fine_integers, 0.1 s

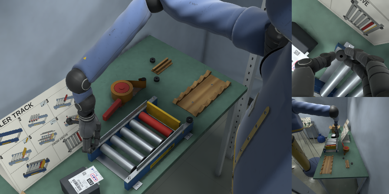R 717 -194 98, 0 0 -100, 2 -100 0, 19, tips 0 -22 176, 15 20 178, -15 19 178. Base. Camera 296 779 1460, 14 -68 -72, -98 -20 1
71727,-19446,9791,31385,347,2,1874,0,-2177,17632,1517,1974,17786,-1517,1921,17830,0,0,0

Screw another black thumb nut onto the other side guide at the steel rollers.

71712,-19470,9442,31387,338,26,370,0,-1163,17302,1517,1150,17480,-1517,1177,17596,3,4,5
